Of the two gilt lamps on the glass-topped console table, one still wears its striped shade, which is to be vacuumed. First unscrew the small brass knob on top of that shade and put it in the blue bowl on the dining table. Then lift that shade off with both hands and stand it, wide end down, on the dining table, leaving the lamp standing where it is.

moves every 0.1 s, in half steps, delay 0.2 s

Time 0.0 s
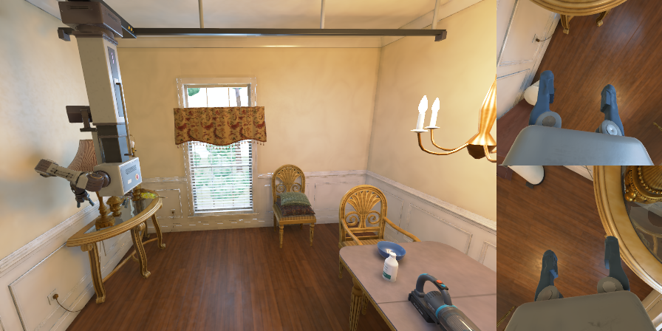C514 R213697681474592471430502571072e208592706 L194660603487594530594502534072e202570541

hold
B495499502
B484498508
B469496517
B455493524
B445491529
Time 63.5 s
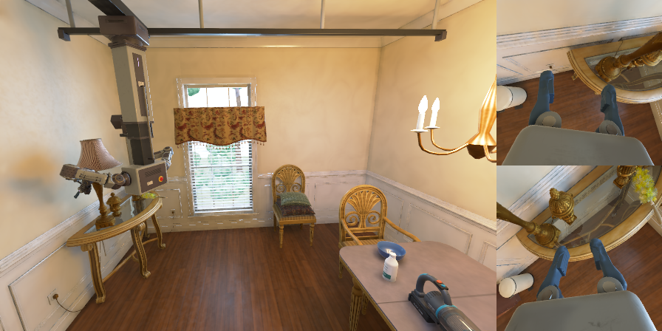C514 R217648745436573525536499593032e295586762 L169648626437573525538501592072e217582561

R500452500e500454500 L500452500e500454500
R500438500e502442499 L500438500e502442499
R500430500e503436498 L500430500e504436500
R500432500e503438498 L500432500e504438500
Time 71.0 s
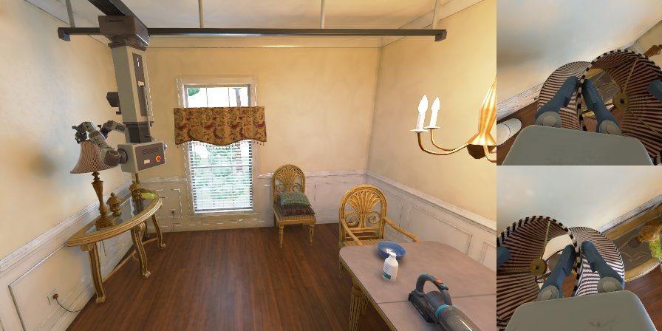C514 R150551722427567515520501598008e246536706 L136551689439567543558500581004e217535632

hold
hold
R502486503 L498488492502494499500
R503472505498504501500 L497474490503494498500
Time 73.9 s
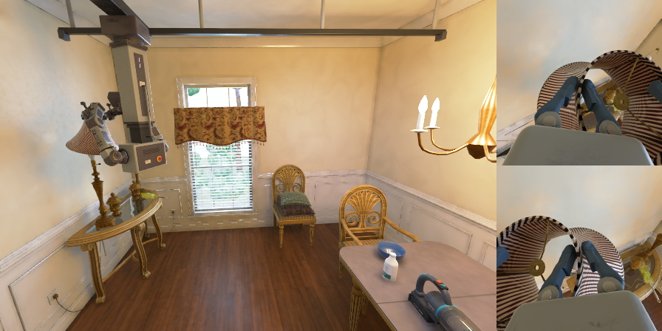C514 R181501709408533523522493597008e278510712 L167501677420534550556509583004e237510607

B439500500
B434500500
L497498495 B433500500
B434500501
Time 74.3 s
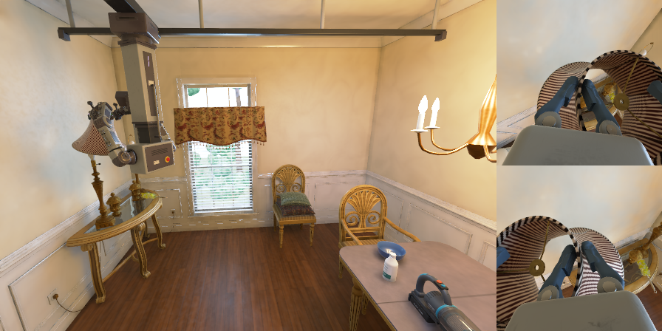C514 R202501701408533523522493597008e297510704 L188501668420534550556509583004e256510600

B438500501
B444500500
B453500500
B464500500
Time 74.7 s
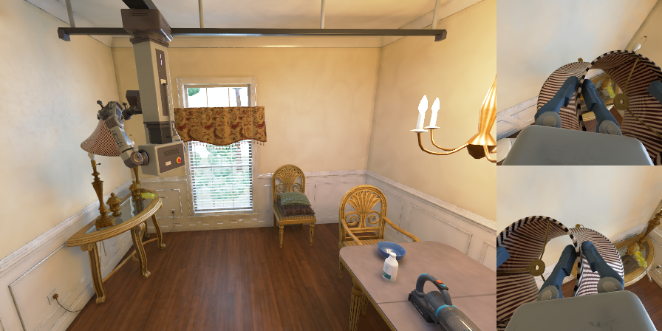C514 R227502691408533522521493597008e323510694 L213501658420534550555509583004e282510590

B477500500
B490500500
hold
hold
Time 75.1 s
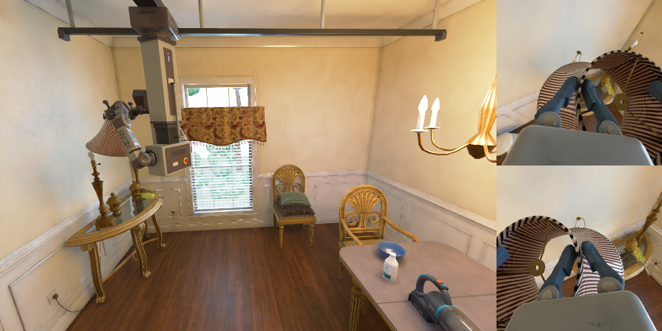C514 R240502686408533522522493597008e338510689 L226501653420534550556509583004e297510584

hold
hold
hold
R497522502498500497500 L498524501498500497500
R495548503497500490500 L495548503497500490500
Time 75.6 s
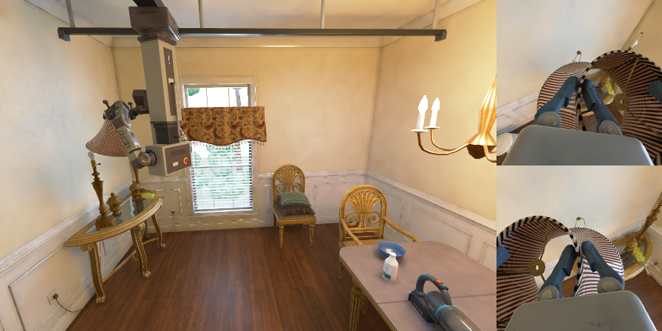C514 R239501686408533522521493597008e338510688 L225501653420534550555509583004e297510584

R491576505493500485500 L491576505493500485500
R490592506491502482500 L487592505493498481500
R488604507490502480504 L487604505494498478500
R488610507491502477500 L486612504493498476500
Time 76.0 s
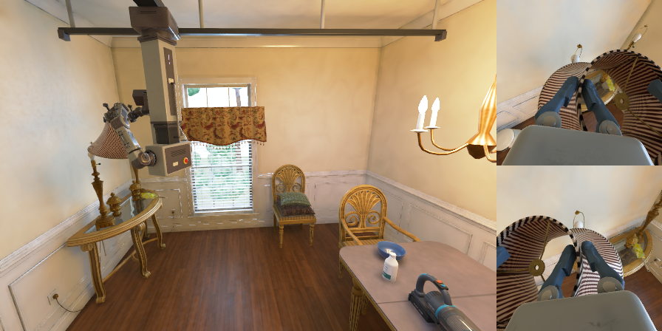C514 R238509687410538522521494598008e337511691 L224509654422539549556509582004e295511582

R488614507490500476500 L487616505493498476500
R488616507490500476500 L487618505492498475500
R488614507488502477500 L487616505492500475500
R488608507489502478500 L487610505493500476500
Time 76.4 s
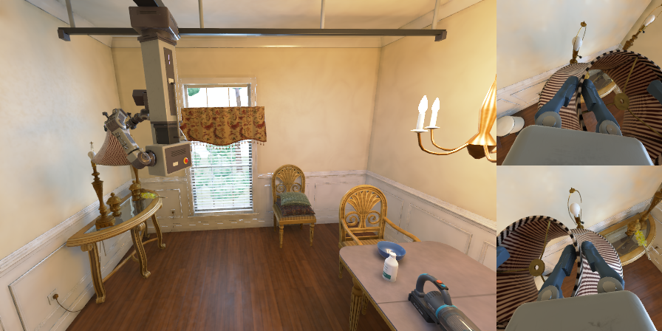C514 R236527687416550520520496598008e334514696 L222526655427550547557506582004e290514581

R491594508491502482500 L489596504493500481500
R492574507493502485500 L490576503495498484500
R496548505 L494548501
R498524504497502495500 L497526499499498494500
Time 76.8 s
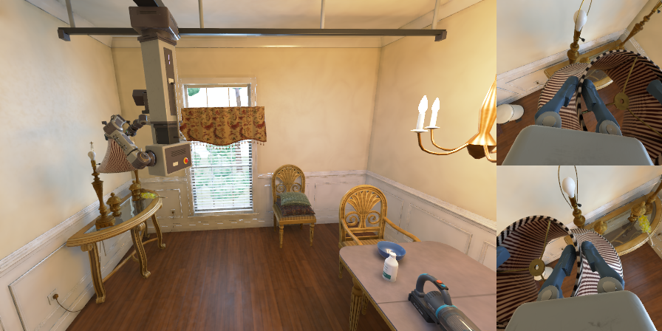C514 R234544688422560517520498598008e330518699 L220543656434561545558503581004e284518581

L499508498
hold
hold
hold
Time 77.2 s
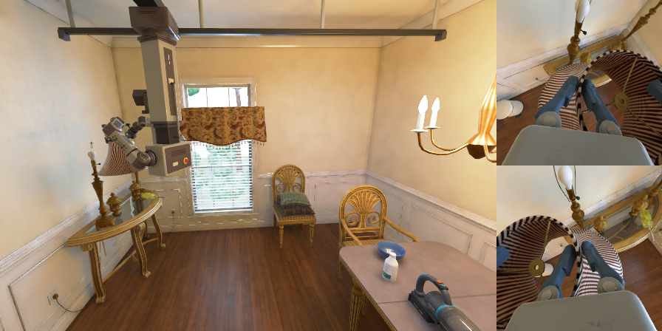C514 R234548689424563517520498598008e328520700 L220548656436563544558502582004e282520582

R501500502 L499500498
R501504502e502506499 L499506498e503506501
R501514502e502514499 L499514498e503514501
R501524502e502526499 L499524498e503526501
R501532502e500536500 L499534498e501536502
R499542503e500546500 L499544498e500546500
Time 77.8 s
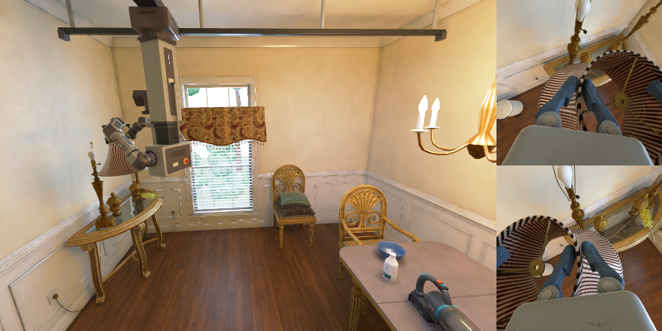C514 R234550689424563517520498598008e328521700 L220550656436564544558502582004e282521582

R499552503e501552502 L499554498e499552498
R499562503e500558504 L499562498e496558498
R501562502e500558504 L499564498e498558497
R501562502e500558504 L499562498e499558498
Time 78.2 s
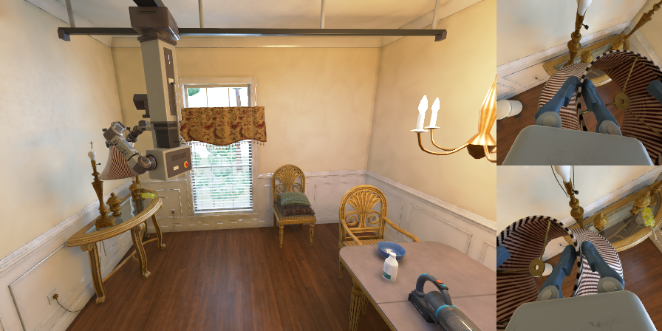C514 R234557689424563517520498598008e328528701 L220557656436563544558502582004e282528582

R501556502e501556502 L499556498e500556500
R501554502e501556502 L499554498e500556500
R501554502e500556500 L499554498e500556500
R499552503e502556499 L499552498e501556502
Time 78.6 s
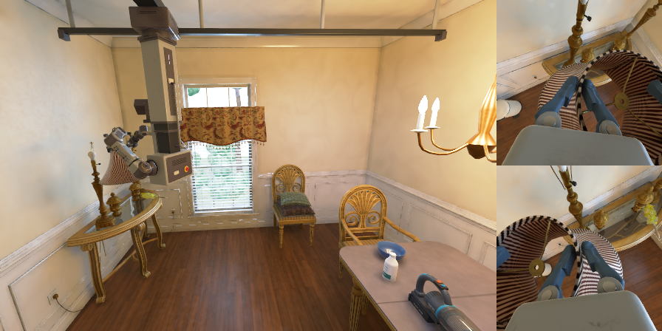C514 R234568689424563517520498598008e328537701 L220567656436563544558502582004e281537581

R499554503e502556499 L499554498e500556500
R499552503e502556499 L499552498e503556501
R501554502e500556500 L499554498e500556500
R501552502e500556500 L499554498e500556500
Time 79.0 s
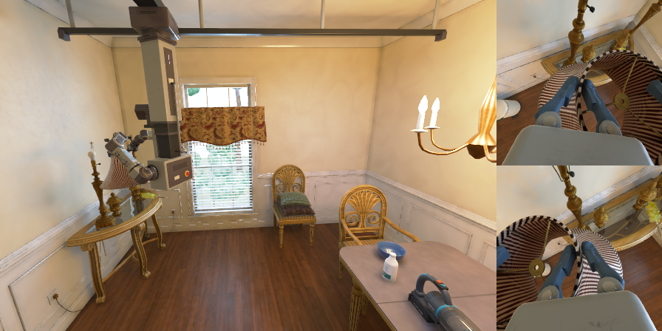C514 R234577689424563517520498598008e328546701 L220576656436563544558502582004e281546581

R501552502e500554500 L499552498e500554500
R501550502e502554499 L499552498e500554500
R501552502e500554500 L499554498e500554500
R499552503e500554500 L499554498e500554500
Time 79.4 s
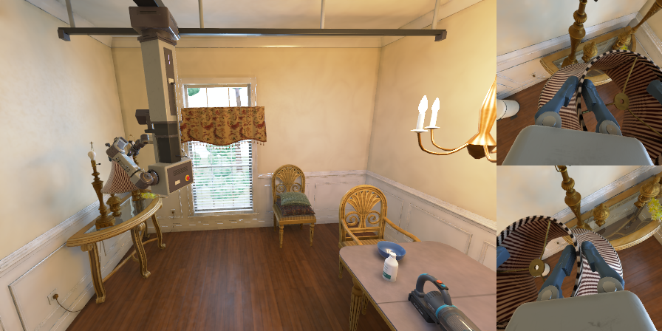C514 R234585689424563517520498598008e328555701 L220585656436563544558502582004e281555581

R499552503e500554500 L499552498e500554500
R499550503e502554499 L499550498e501554502
R501552502e502556499 L499552498e501556502
R501554502e502556499 L499554498e503556501
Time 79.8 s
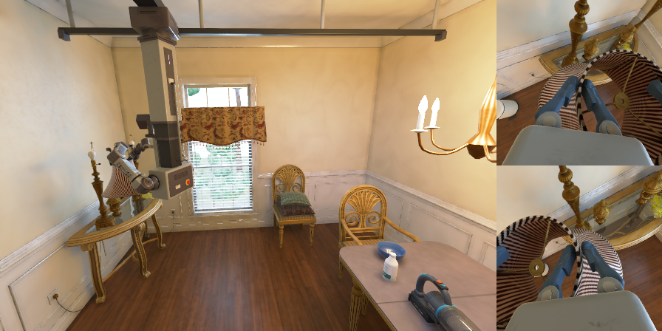C514 R234594689424563517520498598008e328564701 L220594656436563544558502582004e281564581

R501556502e500558500 L499556498e500556500
R501554502e501556502 L499556498e500556500
R499550503e500554500 L499552498e501554502
R499552503e500554500 L499552498e500554500
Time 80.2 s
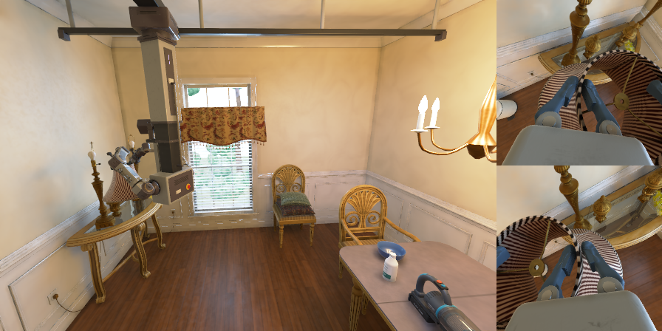C514 R234603689424563517520498598008e328573701 L220603656436563544558502582004e281573581

R499550503e502554499 L499550498e501554502
R501552502e502554499 L499552498e501556502
R501552502e502556499 L499552498e501556502
R501554502e500556500 L499554498e500556500
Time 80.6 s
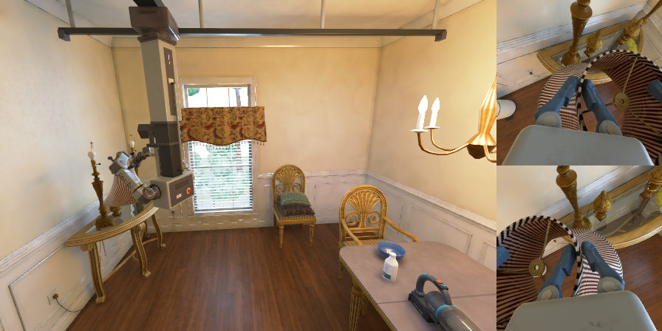C514 R234612689424563517520498598008e328581701 L220612656436564544558502582004e281581581

R499554503e500556500 L499554498e500556500
R499550503e502554499 L499552498e503554501
R499544503e502554496 L499544498e504552502
R501534502e501546495 L499534498e505546504
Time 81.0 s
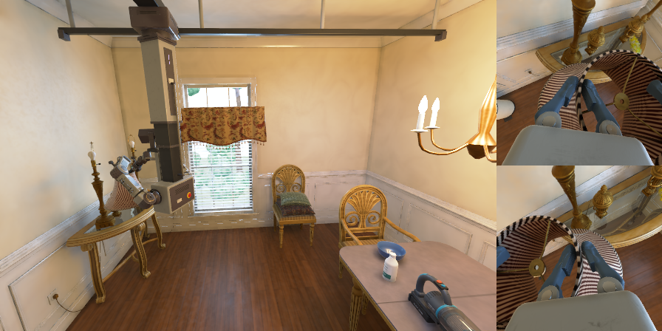C514 R234621689424563517520498598008e328590701 L220621656436564544558502582004e281590581

R501522502e502534496 L499524498e504534502
R501512502
hold
hold
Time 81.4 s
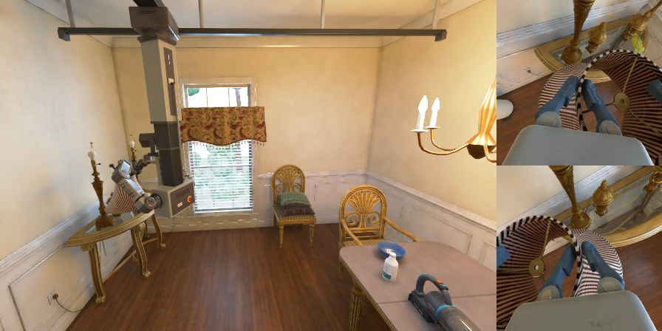C514 R234627689424563517520498598008e328598700 L220627656436564544558502582004e282598582

hold
B499500501
B493499507
B483498517
B472497529
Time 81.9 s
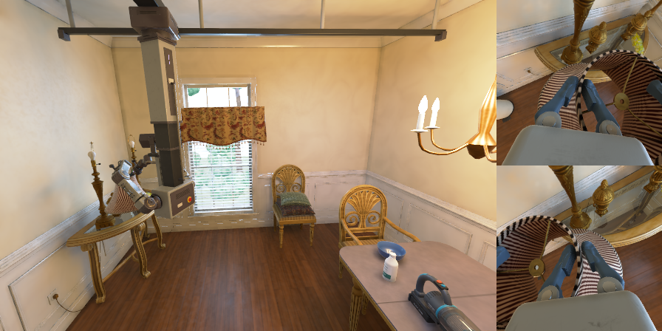C514 R234627689424563517520498598008e328599700 L220627656436564544558502582004e282599582

B462496539
B453495548
R501498502 B445493555
B439492561
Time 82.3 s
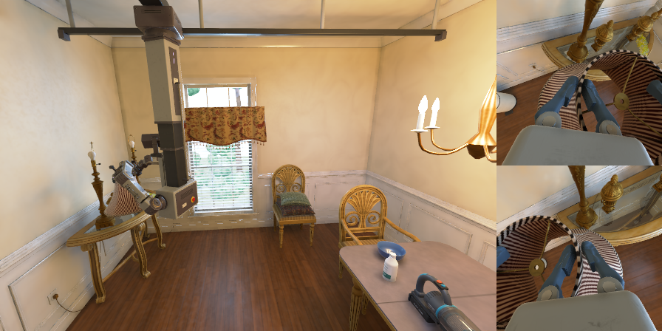C514 R239627677423563511513498599008e332599696 L228627644433563539552502586004e295599574

B434491566
B431490570
B429489572
B430489571
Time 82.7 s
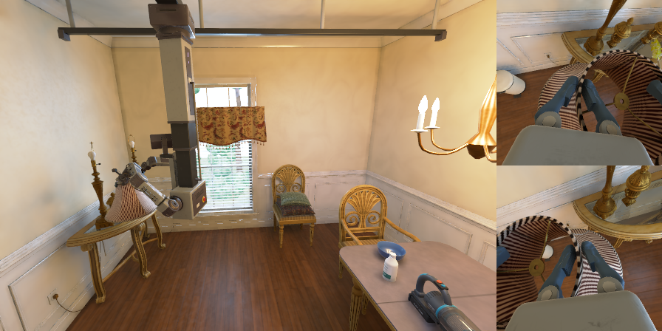C514 R256627651423563498496498600008e344599685 L250627616428563527536502593004e328599559

B432490569
B435491566
L499498498 B439492562
B446493555
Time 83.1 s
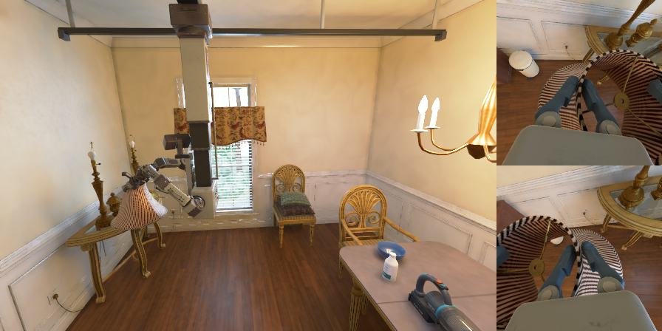C514 R281627625425563482475498597008e360599677 L283627590424563512516502599004e371599550

B454494547
B463495538
B472497529
B482498518
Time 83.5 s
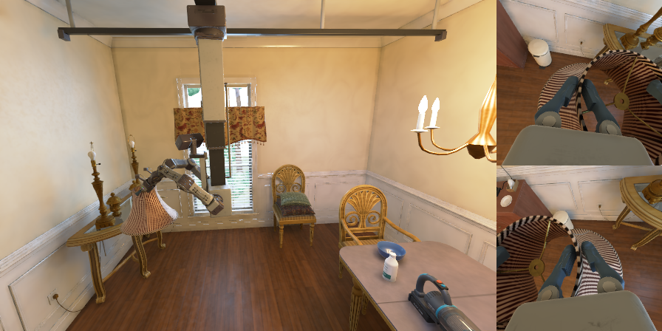C514 R304627608429563470460498592008e374599672 L312627573423563499500502600004e405599548

B492500508
B495503506
B489508513
B479513524
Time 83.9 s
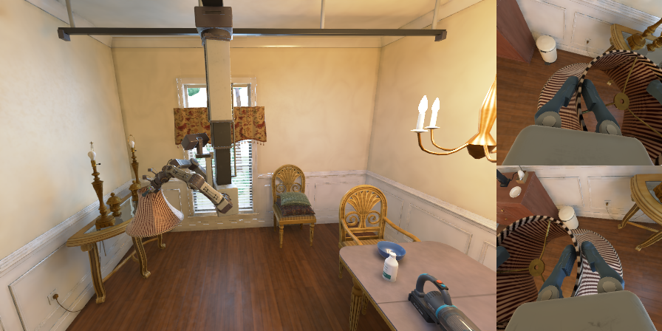C514 R314627603431563466454498589008e379599671 L323627569423564494494502600004e418599549

B469519534
B461524543
B455528551
B449530558
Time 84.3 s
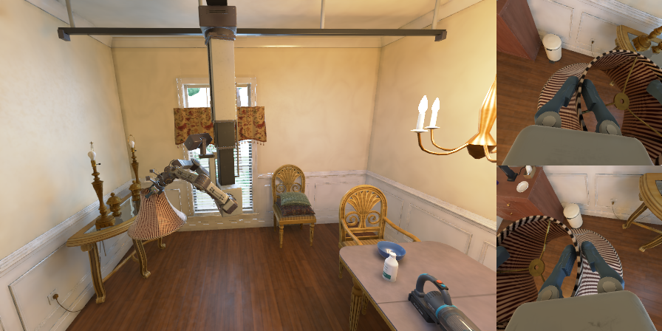C514 R323627593433563462449498586008e385599664 L335627559423563490488502599004e431599545

B444533563
B441535567
B439536569
B438535569
